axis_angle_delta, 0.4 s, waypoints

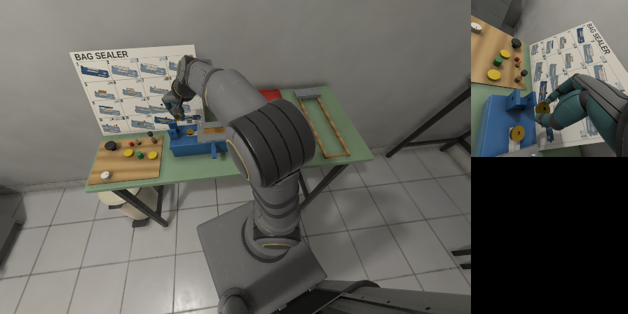R 498 116 929, 1 0 -100, 84 54 1, 11, tips 13 22 104, 13 53 106, 6 38 53. Base. Head -25 57. Camera 3 129 1374, 49 -23 -84, -42 -91 0

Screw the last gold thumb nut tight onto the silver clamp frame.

position: -0.6 -6.8 -3.7; rotation: -0.01 0.02 1.00 4.2; gripper: 0.0; thumb: 0.1 1.1 -0.3; index: 0.2 -1.2 -0.3; middle: 0.0 0.0 0.0
base: 0.0 0.0 0.0
